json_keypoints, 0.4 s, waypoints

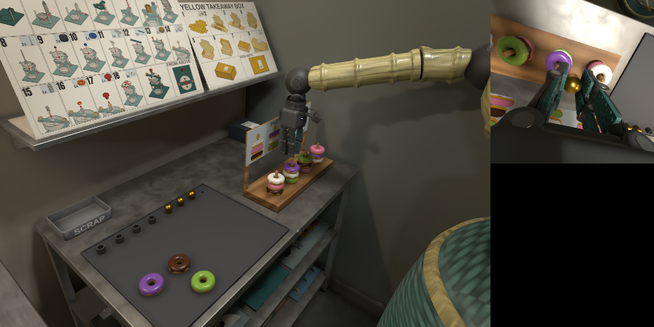R 777 -192 174, -1 1 -100, -37 93 1, 23. Base. Camera 30 417 647, 75 -44 -49, -48 -87 4
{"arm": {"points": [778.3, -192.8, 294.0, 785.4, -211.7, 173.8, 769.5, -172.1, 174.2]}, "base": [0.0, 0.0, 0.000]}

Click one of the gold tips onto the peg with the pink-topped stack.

{"arm": {"points": [836.3, -329.5, 293.9, 839.7, -338.6, 173.8, 832.3, -320.0, 173.9]}, "base": [0.1, 0.0, 0.000]}
